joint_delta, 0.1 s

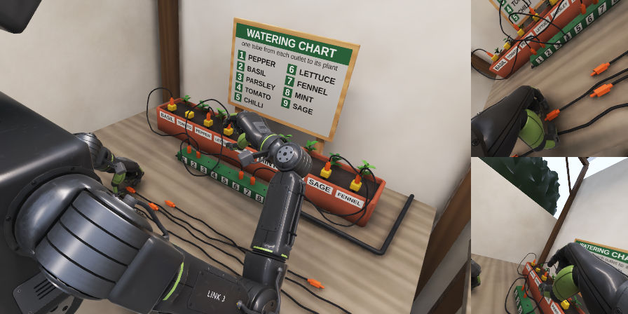R joints 33 23 -11 101 93 -62 -33, 511 -61 252, 16 75 -64, 38 55 74, 22, tips 15 21 124, 15 73 125, 6 43 74, -10 40 66, -21 39 59. L joints 27 56 -59 131 15 -79 72, 378 204 5, 0 0 -100, -100 -6 0, 17, tips 16 -24 107, 18 -67 108, 7 -44 74, -10 -41 66, -21 -39 60. Torso joints 414. Base. Camera -79 -469 664, 70 45 -56, 58 -81 8

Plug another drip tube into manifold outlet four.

R500500500500500500500501t500499500i499500500m500500501r500500500l501500500 L492497496486490518498495t501496500i500505500m500500499l500500500 B500500500
